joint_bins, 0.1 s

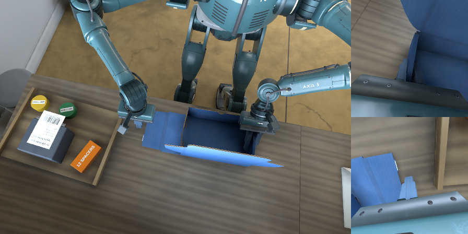R joints 99 51 -106 97 -90 77 -137, 502 -266 13, 10 -1 -99, 4 -100 1, 0. L joints 110 32 -123 118 49 -65 103, 510 124 29, 66 2 -75, 4 -100 0, 14. Torso joints 244. Base. Camera 758 -103 828, -35 -5 -93, -19 98 2

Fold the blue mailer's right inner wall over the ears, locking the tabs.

128 128 128 128 128 128 128 0 127 128 128 127 127 128 129 23 128 128 128 128
